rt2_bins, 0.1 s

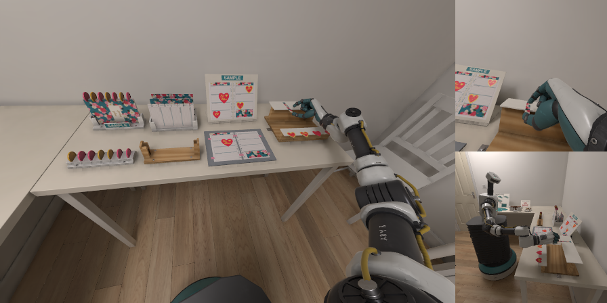R 621 -649 901, 79 30 -54, 62 -35 70, 12, tips 15 28 124, 15 66 126, 7 44 74, -10 40 66, -21 39 59. Base. Head -26 34. Camera 176 -44 1262, 60 -36 -71, -43 -90 9

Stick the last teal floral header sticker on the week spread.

0 134 126 123 128 128 128 238 128 132 128 128 123 128 128 128 128 128 128 128 128 128 128 128 128 128 128 128
